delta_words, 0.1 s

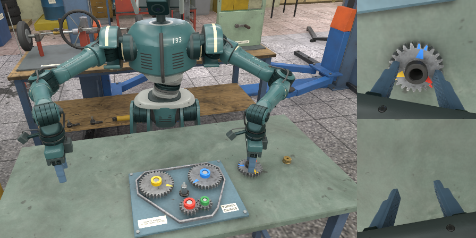R -368 610 691, 0 100 -1, -27 1 96, 56. L 256 694 824, 1 100 1, 14 -1 99, 56. Base. Camera 1572, -1 52 85, 100 1 0

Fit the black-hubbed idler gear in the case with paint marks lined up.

R right 0 L down 1 close 40 B500500500
